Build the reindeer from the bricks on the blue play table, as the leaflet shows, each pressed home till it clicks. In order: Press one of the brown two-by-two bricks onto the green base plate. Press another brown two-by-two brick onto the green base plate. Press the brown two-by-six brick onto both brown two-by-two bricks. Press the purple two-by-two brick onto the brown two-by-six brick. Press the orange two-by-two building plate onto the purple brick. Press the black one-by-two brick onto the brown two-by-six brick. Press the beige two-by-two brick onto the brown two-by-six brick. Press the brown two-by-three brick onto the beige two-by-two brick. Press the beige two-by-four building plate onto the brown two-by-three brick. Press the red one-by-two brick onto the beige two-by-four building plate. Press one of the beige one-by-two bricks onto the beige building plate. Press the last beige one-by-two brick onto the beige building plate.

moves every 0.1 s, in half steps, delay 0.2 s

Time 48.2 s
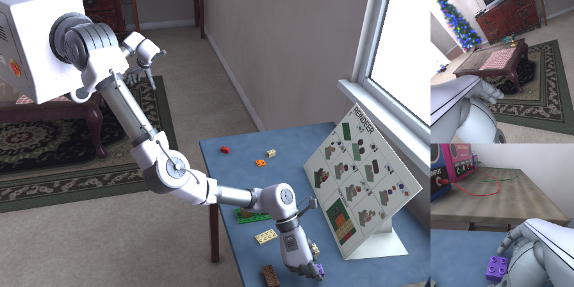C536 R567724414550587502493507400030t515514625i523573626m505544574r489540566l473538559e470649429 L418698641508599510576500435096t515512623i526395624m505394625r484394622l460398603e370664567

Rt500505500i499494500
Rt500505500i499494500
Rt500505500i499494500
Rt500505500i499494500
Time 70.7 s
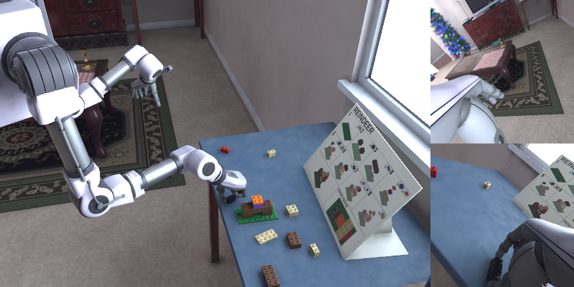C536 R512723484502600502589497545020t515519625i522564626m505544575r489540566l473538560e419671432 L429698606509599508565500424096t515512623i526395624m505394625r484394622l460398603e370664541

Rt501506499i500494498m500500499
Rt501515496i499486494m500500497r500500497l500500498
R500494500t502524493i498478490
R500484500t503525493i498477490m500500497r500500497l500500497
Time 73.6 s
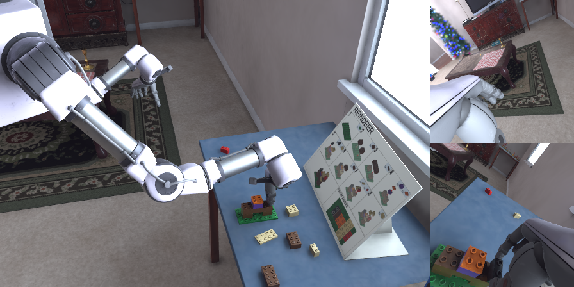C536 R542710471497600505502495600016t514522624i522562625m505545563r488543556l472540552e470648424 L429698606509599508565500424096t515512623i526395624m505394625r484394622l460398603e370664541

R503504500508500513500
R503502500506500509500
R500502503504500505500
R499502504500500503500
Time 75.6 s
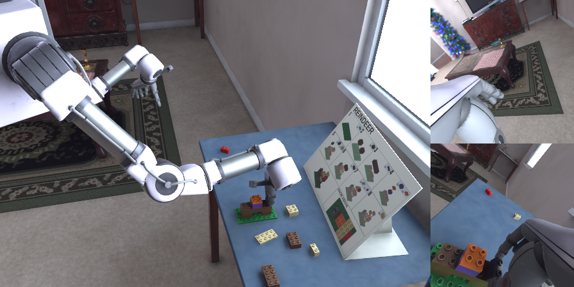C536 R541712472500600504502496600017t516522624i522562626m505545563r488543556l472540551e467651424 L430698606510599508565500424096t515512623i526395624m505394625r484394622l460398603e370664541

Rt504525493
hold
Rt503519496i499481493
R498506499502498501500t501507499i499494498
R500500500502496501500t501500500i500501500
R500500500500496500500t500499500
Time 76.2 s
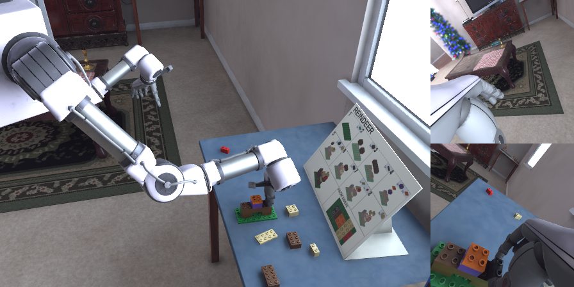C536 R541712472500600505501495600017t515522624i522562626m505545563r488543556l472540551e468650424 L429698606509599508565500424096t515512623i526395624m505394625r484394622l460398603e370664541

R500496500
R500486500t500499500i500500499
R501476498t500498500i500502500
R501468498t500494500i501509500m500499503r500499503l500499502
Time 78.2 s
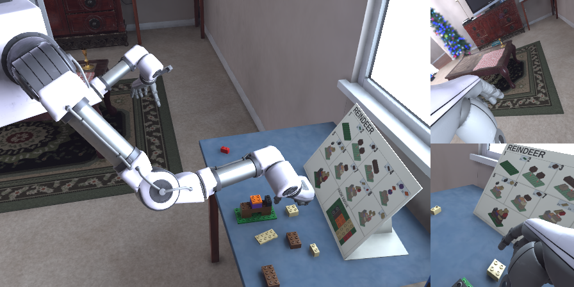C536 R556707466481591537593504537043t515507624i524586626m505543574r489540566l473537560e464652417 L429698606509599508565500424096t515512623i526395624m505394625r484394622l460398603e370664541

R513524492512536504500
R509522494508526503500
R505520496504516501500
R503512500502506501500
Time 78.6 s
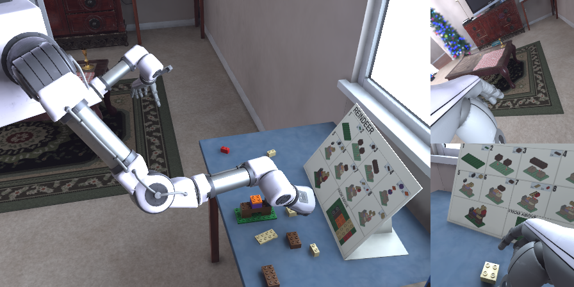C536 R559712465489587549599506510043t515507624i524586626m505543574r489540566l473537560e462654418 L429698606509599508565500424096t515512623i526395624m505394625r484394622l460398603e370664541

hold
R500500500500500500500
hold
R500502500i500498500
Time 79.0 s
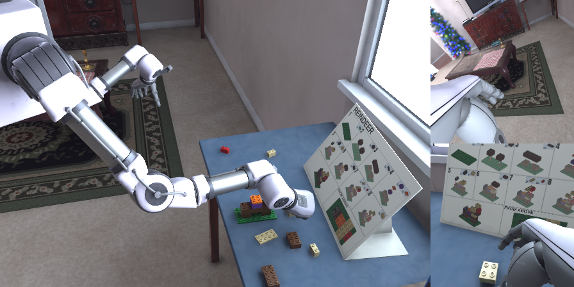C536 R559714465490586550599507508043t515507624i524586626m505543574r489540566l473537560e462654419 L429698606509599508565500424096t515512623i526395624m505394625r484394622l460398603e370664541

R505504511t500503500i500495500
R507510520
R507522525i500495500
R503534522t500502500i500495500
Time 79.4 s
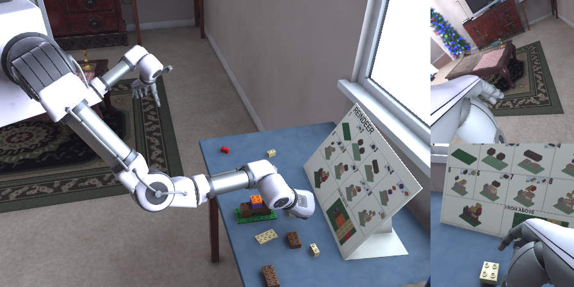C536 R560715467490586550599507508039t515509624i524582626m505543574r489540566l473537560e463654421 L429698606509599508565500424096t515512623i526395624m505394625r484394622l460398603e370664541

R501536513t500502500i500495500
R499530504t500503500i500495500
R501522498t500503500i500495500
R501514498t499504500i499495500
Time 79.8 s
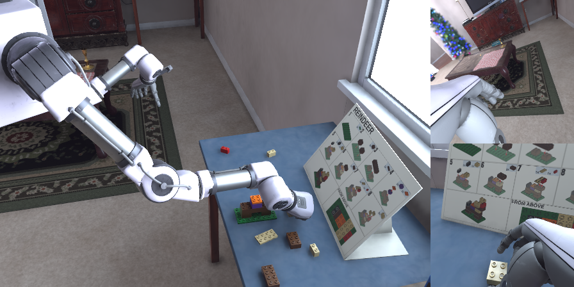C536 R560722470490586550599507508034t516511624i523576626m505543574r489540566l473537560e465653428 L429698606509599508565500424096t515512623i526395624m505394625r484394622l460398603e370664541

Rt499504500i499495500
R500504500t500504500i500495500
Rt500505500i499495500
Rt500505500i499495500
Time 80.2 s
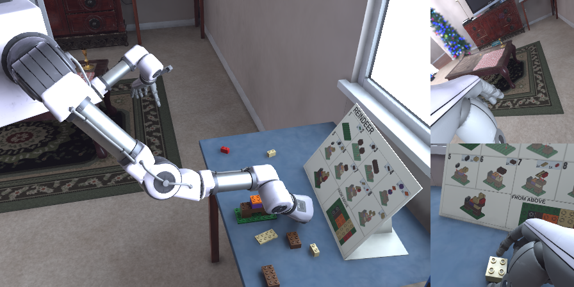C536 R560724470490586550599507508025t515516624i522569626m505543574r489540566l473537560e465653429 L429698606509599508565500424096t515512623i526395624m505394625r484394622l460398603e370664541

Rt500505500i500495500
Rt500505500i500495500
Rt500505500i499495500
Rt500505499i499495499
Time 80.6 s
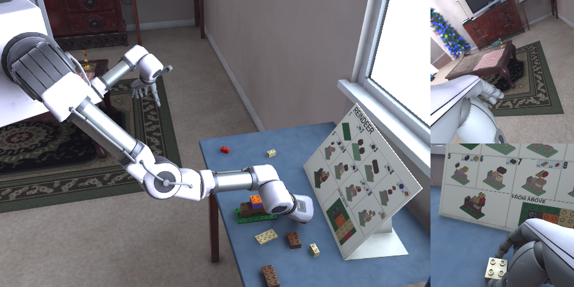C536 R561724470490586550599507508018t515521625i522564626m505543574r489540566l473537560e465653429 L429698606509599508565500424096t515512623i526395624m505394625r484394622l460398603e370664541

Rt501514497i499487495m500500497r500500498l500500498
R500498500t502522494i498479491r500500497
R500492500t503525493i498477490m500500497l500500497
R500484500t504526493i498477491m500500497r500500497
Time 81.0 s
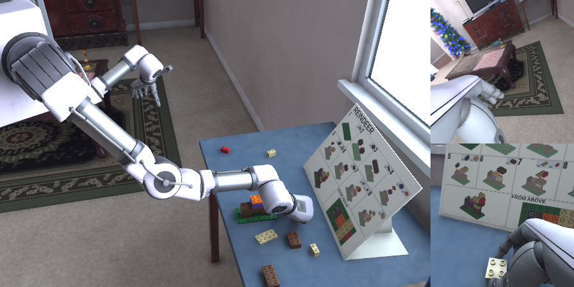C536 R560723470490586550599507508016t514522624i522563625m505543572r489540564l473538558e465653429 L429698606509599508565500424096t515512623i526395624m505394625r484394622l460398603e370664541

R498470499500502500500t505525493i498477490m500500497r500500497l500500498
R494460498500506500500m500500497l500500498
R483448500500518500500m500500497r500500497l500500498
R468442499500532500500
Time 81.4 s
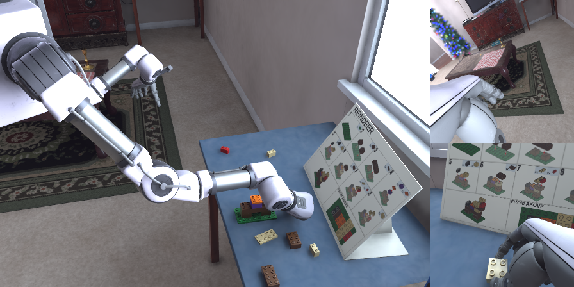C536 R560718470491586550600507506015t513523624i522563625m505544569r489540561l473538556e463655425 L429698606509599508565500424096t515512623i526395624m505394625r484394622l460398603e370664541

R456446500500546500500t506525493m500500497r500501497l500501498
R453456500502552501500
R450462501502556501500m500500497r500501498l500501498
R450470501502556501500
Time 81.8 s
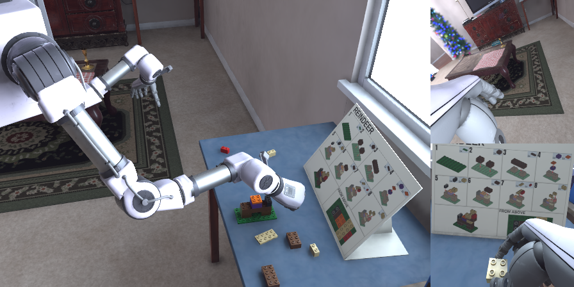C536 R552706469506586550597507476015t513523624i522563625m505544565r488541557l473538553e449661419 L429698606509599508565500424096t515512623i526395624m505394625r484394622l460398603e370664541

R449478502500556500500
R452482502500556500500t506525493m500501499r500502499l500501499
R452484502500556500500
R452488502502556501500
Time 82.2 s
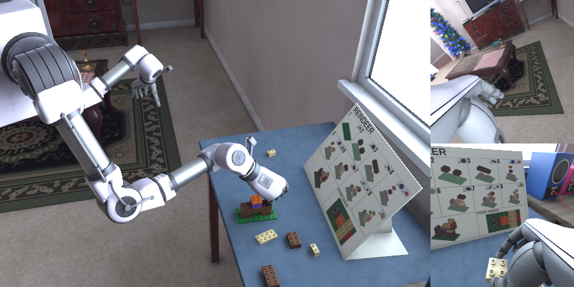C536 R543700469526586544579507439015t513523624i522563625m505544563r488542556l473539552e438667425 L429698606509599508565500424096t515512623i526395624m505394625r484394622l460398603e370664541

R449492502500556503500
R452496504499554502500
R455498504499554502500
R453504503500556503500
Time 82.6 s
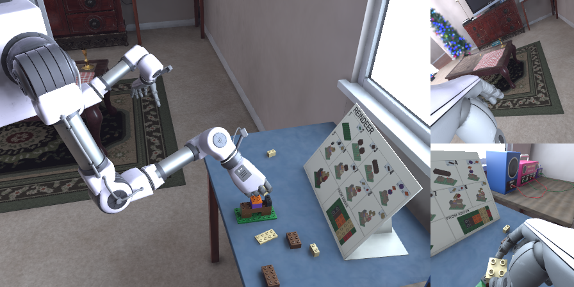C536 R531698468543586528543508410016t514523624i522563625m505545563r488543556l472540552e430669437 L429698606509599508565500424096t515512623i526395624m505394625r484394622l460398603e370664541

R452510504502556501500
R454520506500554500500
R465540504499542502500
R479552502500526503500
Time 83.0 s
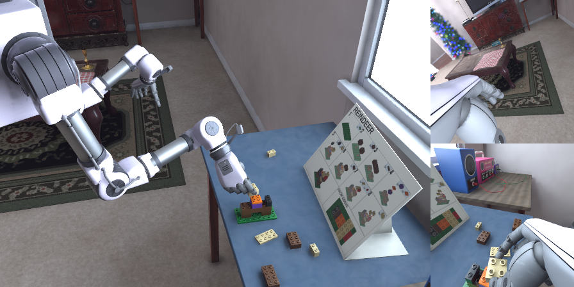C536 R522701468551586510505508400016t514523624i522563625m505545563r488543556l472540552e426669449 L429698606509599508565500424096t515512623i526395624m505394625r484394622l460398603e370664541

R490548500500512503500
R497538500
R499520502500500500500
hold
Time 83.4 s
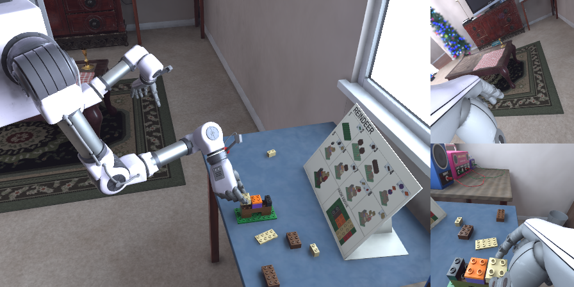C536 R520710468550586505496508400016t514523624i522563625m505545563r488543556l472540552e426668451 L429698606509599508565500424096t515512623i526395624m505394625r484394622l460398603e370664541

hold
hold
R500504500491500488500
R500506500483500480500
R496508502486500482500
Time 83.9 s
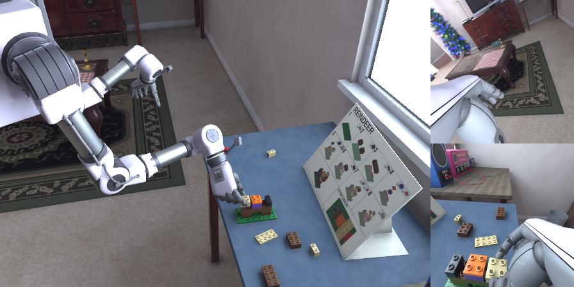C536 R520710468553585503496506400016t514523624i522563625m505545563r488543556l472540552e425668452 L429698606509599508565500424096t515512623i526395624m505394625r484394622l460398603e370664541

R498506503492500487500
R504502498
R505502494498500499500
R506502495500500503500
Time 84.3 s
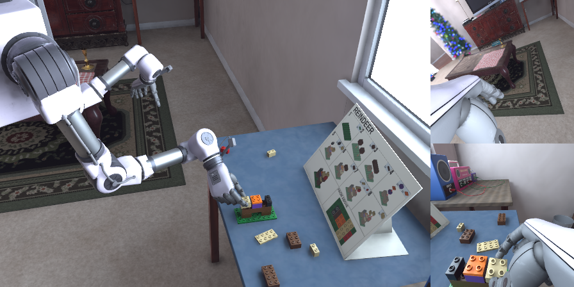C536 R520711468561579497497499400016t514523624i522563625m505545563r488543556l472540552e424668453 L429698606509599508565500424096t515512623i526395624m505394625r484394622l460398603e370664541

R504500498505500506500
R504500498509500512500
R505502496511500515500
R505502496511500515500
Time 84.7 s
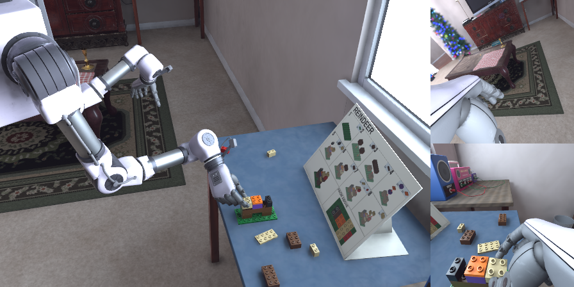C536 R521711467559581499497502400016t515523624i522563625m505545563r488543556l472540552e425668452 L429698606509599508565500424096t515512623i526395624m505394625r484394622l460398603e370664541

R504504498508500513500
R500506500
R497510500
R494514501502500501500
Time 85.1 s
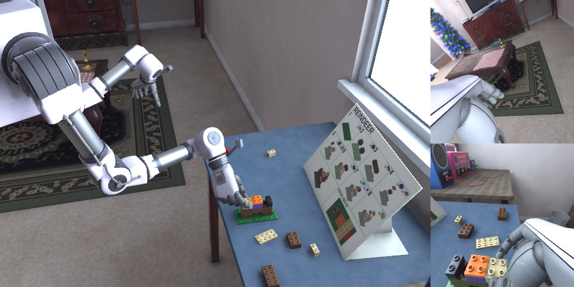C536 R522712467551586505496508400016t514523624i522563625m505545563r488543556l472540552e428668451 L429698606509599508565500424096t515512623i526395624m505394625r484394622l460398603e370664541

R493518502
R493520502
R490520503
R490520503
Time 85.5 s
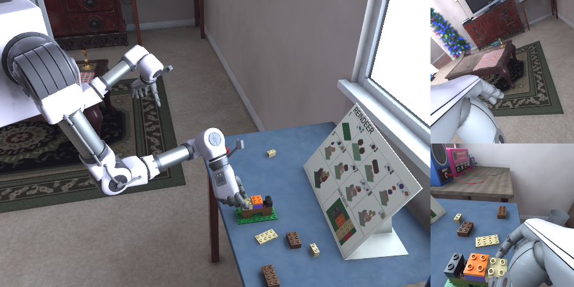C536 R522713467551586505496509400016t515523624i522563625m505545563r488543556l472540552e427668450 L429698606510599508565500424096t515512623i526395624m505394625r484394622l460398603e370664541

Rt502525493l500501499
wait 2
R494510501t501513497i499488496
R500502500499498504500t501500500i500499500l500499501
R500500500499496502500t501499500i500501500
